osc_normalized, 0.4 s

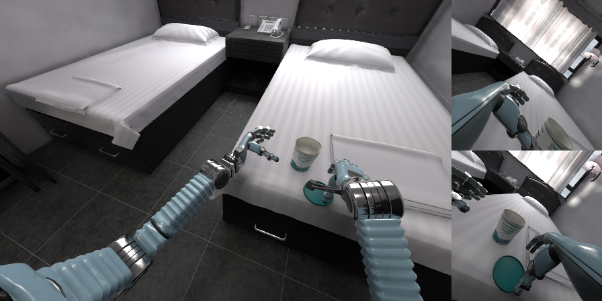R 676 -143 70, 0 5 -100, 99 -16 -1, 97, tips 16 47 130, 25 159 122, 6 162 124, -13 158 119, -28 144 107. L 757 58 110, 31 -93 -21, -95 -31 0, 108, tips 16 -23 126, 25 -155 128, 6 -155 128, -11 -156 123, -27 -154 104. Camera 265 31 543, 65 27 -71, 38 -92 0

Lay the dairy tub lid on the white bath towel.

[0.004, 0.022, -0.059, 0.000, 0.000, 0.000, -0.90, 0.000, 0.000, 0.000, 0.001, 0.033, -0.005, 0.000, 0.034, 0.001, -0.001, 0.032, -0.003, -0.007, 0.014, -0.004, 0.000, 0.000, 0.000, 0.000, 0.000, 0.000, -1.00, 0.000, 0.000, 0.000, 0.000, 0.000, 0.000, 0.000, 0.000, 0.000, 0.000, 0.000, 0.000, 0.000, 0.000, 0.000]
